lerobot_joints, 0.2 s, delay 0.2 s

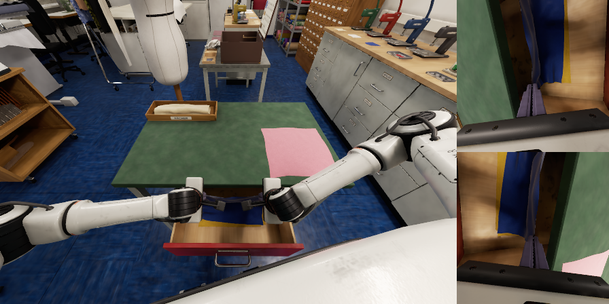R joints 75 46 -124 131 -157 79 31, 369 -215 717, 46 -12 -88, 85 -23 48, 2. L joints 61 23 -99 110 -151 76 173, 430 14 717, 46 -13 -88, -85 22 -48, 2. Torso joints 323. Base. Head -14 49. Camera 146 -19 1289, 64 -16 -75, -25 -97 0
{"right_j1.pos": 75.4, "right_j2.pos": 45.7, "right_j3.pos": -123.9, "right_j4.pos": 130.7, "right_j5.pos": -156.5, "right_j6.pos": 78.7, "right_j7.pos": 30.8, "right_grip.pos": 2, "left_j1.pos": 60.9, "left_j2.pos": 22.9, "left_j3.pos": -99.1, "left_j4.pos": 109.9, "left_j5.pos": -151.1, "left_j6.pos": 75.5, "left_j7.pos": 172.8, "left_grip.pos": 2, "t1.pos": 322.6, "forward.pos": 0.0, "left.pos": 0.0, "turn_left.pos": 0.0, "pan.pos": -14.3, "tilt.pos": 48.8}

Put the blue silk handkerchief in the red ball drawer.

{"right_j1.pos": 73.9, "right_j2.pos": 44.9, "right_j3.pos": -124.4, "right_j4.pos": 126.6, "right_j5.pos": -157.9, "right_j6.pos": 75.8, "right_j7.pos": 30.6, "right_grip.pos": 0, "left_j1.pos": 56.7, "left_j2.pos": 22.2, "left_j3.pos": -96.5, "left_j4.pos": 105.6, "left_j5.pos": -153.8, "left_j6.pos": 73.6, "left_j7.pos": 169.3, "left_grip.pos": 0, "t1.pos": 323.2, "forward.pos": 0.2, "left.pos": 0.0, "turn_left.pos": 0.0, "pan.pos": -14.3, "tilt.pos": 48.7}
